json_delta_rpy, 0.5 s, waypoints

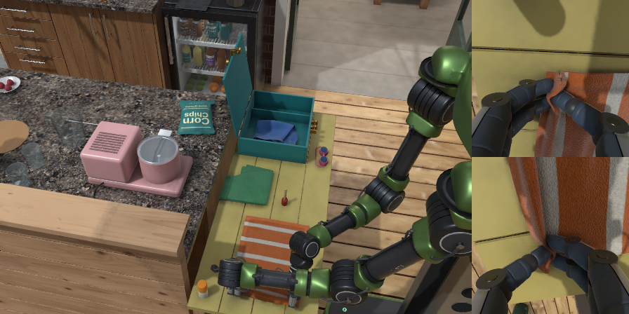R 402 155 19, 0 0 -100, -11 -99 0, 0, tips 0 -8 145, 12 5 147, -12 6 147. L 598 153 18, 0 0 -100, -6 -100 0, 0, tips 0 10 144, 12 -5 146, -12 -5 146. Base. Camera 438 921 1472, 14 -68 -72, -98 -20 -1

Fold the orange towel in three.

{"right": {"position": {"x": 0.1, "y": -8.9, "z": 8.5}, "rotation": {"roll": 0.4, "pitch": 0.3, "yaw": 0.0}, "thumb": {"thumb_x": 0.0, "thumb_y": 28.5, "thumb_z": -17.2}, "index": {"index_x": 0.0, "index_y": -22.3, "index_z": -11.8}, "middle": {"middle_x": 0.0, "middle_y": -22.3, "middle_z": -12.4}}, "left": {"position": {"x": 0.0, "y": -9.0, "z": 9.3}, "rotation": {"roll": 0.0, "pitch": 0.2, "yaw": 0.4}, "thumb": {"thumb_x": 0.0, "thumb_y": -24.4, "thumb_z": -13.9}, "index": {"index_x": 0.0, "index_y": 21.0, "index_z": -11.3}, "middle": {"middle_x": 0.0, "middle_y": 19.1, "middle_z": -10.2}}, "base": {"forward": -0.1, "left": -0.1, "turn_left": 0.0}}
